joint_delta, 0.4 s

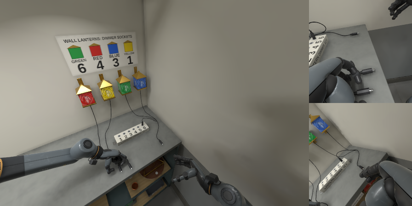R joints -27 43 -18 117 -96 21 -152, 391 -89 111, 11 93 -34, 94 -21 -26, 96, tips 17 -13 122, 29 106 123, 6 107 125, -18 107 121. L joints 39 78 -82 95 -47 30 133, 425 214 19, -37 -24 -90, -75 65 13, 19, tips 18 -22 108, 26 -70 109, 6 -43 75, -13 -40 67. Torso joints 768. Base. Camera 138 3 678, 80 3 -59, 3 -100 0

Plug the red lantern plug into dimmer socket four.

R501500500499500500500500 L491486501487509480504496t500497500i500504500m500500500r500500500 B500500500
